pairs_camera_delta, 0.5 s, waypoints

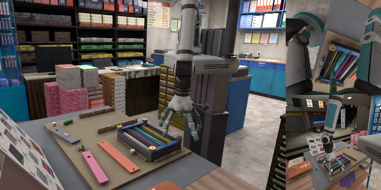R 153 141 874, -2 96 28, -100 0 -7, 153, tips 0 -82 147, 111 -36 131, 50 69 147, -51 69 147, -113 -36 129. Base. Camera 485, 2 -96 -27

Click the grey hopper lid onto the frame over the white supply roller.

position x=-115 y=-18 z=+20 rotation rx=+0.0 ry=-7.5 rz=-2.2 grip=-33 thumb thumb_x=+0 thumb_y=+12 thumb_z=-1 index index_x=+2 index_y=-1 index_z=-1 middle middle_x=-12 middle_y=-16 middle_z=-1 ring ring_x=+12 ring_y=-16 ring_z=-1 little little_x=+0 little_y=+0 little_z=+0
